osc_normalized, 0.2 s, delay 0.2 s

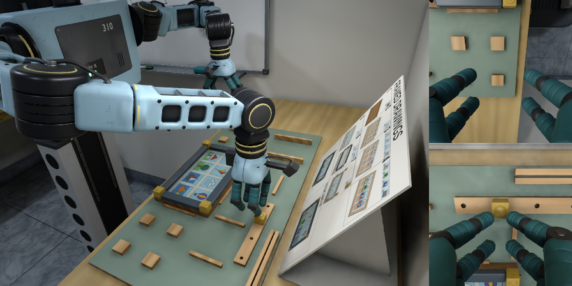R 543 -68 65, 0 0 -100, 1 -100 0, 12, tips 18 -14 131, 19 14 131, -19 14 131, -19 -14 131. L 313 268 148, 0 0 -100, -100 1 0, 50, tips 19 33 131, 19 -33 131, -19 -33 131, -19 33 131. Base. Camera 720 -497 492, -44 74 -50, 88 47 -9

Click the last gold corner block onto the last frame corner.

[0.000, 0.000, 0.000, 0.000, 0.000, 0.000, 0.78, 0.000, 0.000, 0.000, 0.000, 0.000, 0.000, 0.000, 0.000, 0.000, 0.000, 0.000, 0.000, 0.000, 0.000, 0.000, 0.000, 0.000, 0.000, 0.10, 0.000, 0.000, 0.000, 0.000, 0.000, 0.000, 0.000, 0.000, 0.000, 0.000, 0.000, 0.000, 0.000, 0.000, 0.000]
